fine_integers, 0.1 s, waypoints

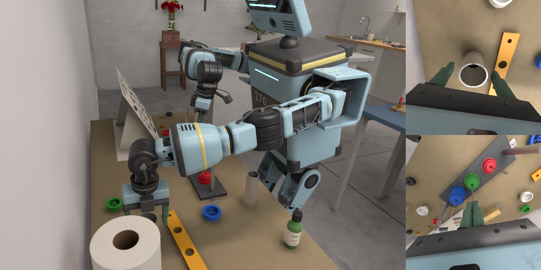R 399 40 1087, 12 -6 -99, 45 89 0, 3. L 642 341 962, 0 0 -100, -100 3 0, 84. Base. Camera 706 910 1513, -31 -84 -45, -94 33 4
39915,3970,108728,7030,29252,-477,271,64200,34124,96223,21903,-22518,24,8425,0,0,0

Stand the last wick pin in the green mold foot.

39931,3958,105152,6885,29282,-452,0,64197,34116,96224,21902,-22527,16,8425,-59,-13,-1
